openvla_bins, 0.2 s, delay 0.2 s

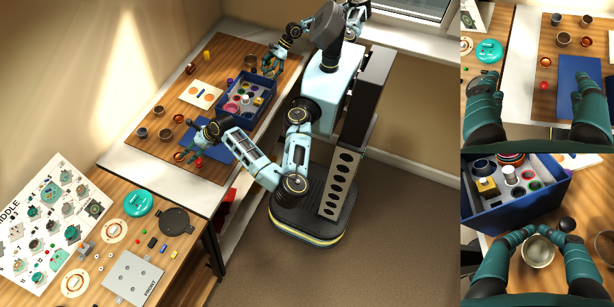R 177 -400 1789, -53 76 38, -57 -65 51, 0, tips 19 -8 131, 19 8 131, -19 45 131, -19 -45 131. L -137 -32 1384, -50 27 82, 39 -77 50, 112, tips 19 66 131, 19 -66 131, -19 -66 131, -19 66 131. Base. Camera 1316, -7 -57 -82

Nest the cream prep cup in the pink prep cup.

128 128 128 128 128 128 0 128 128 128 128 128 128 128 128 128 128 128 128 128 128 128 128 128 128 255 128 128 128 128 128 128 128 128 128 128 128 128 128 128 128
